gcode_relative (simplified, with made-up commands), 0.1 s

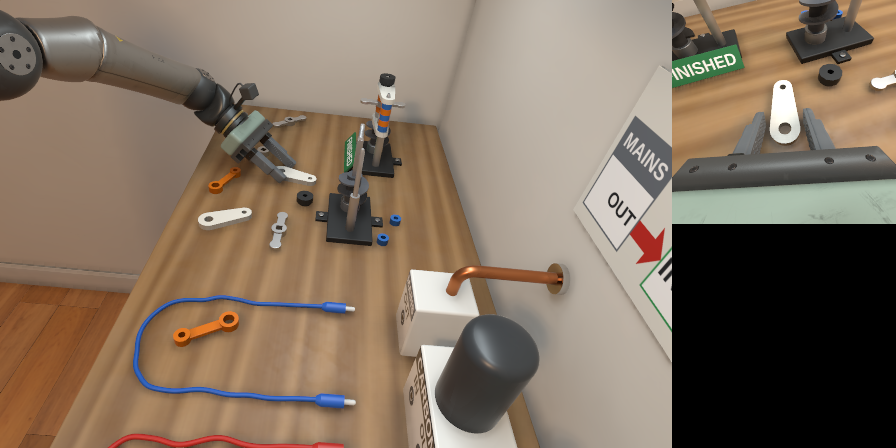R 759 84 16, 34 -74 -57, -91 -42 0, 46. Base. Camera 252 -438 493, 62 45 -64, 66 -75 10

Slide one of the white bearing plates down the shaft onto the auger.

G91 G1 X0.0 Y0.0 Z4.9
